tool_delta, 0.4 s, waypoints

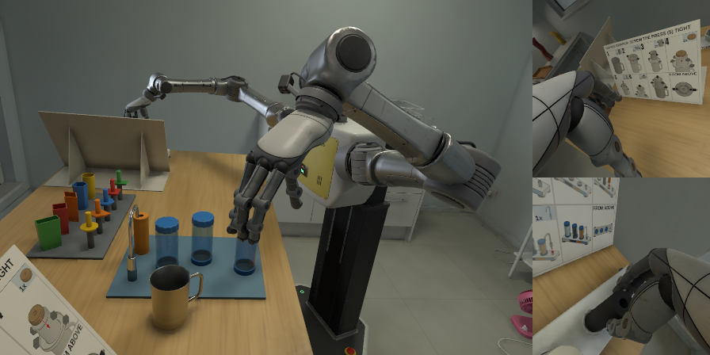R -535 464 1525, 0 100 -1, -89 -1 -45, 35, tips 14 23 134, 26 75 135, 7 74 135, -11 47 60. L 27 235 438, 0 100 0, 63 0 78, 104, tips 9 10 133, 25 -112 135, 6 -113 135, -11 -113 131. Base. Camera 601, 4 39 92, 99 -10 0

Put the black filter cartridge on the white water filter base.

R501500473501500502518t499492500i500511500m500511500r500498506 L500500500 B500500500
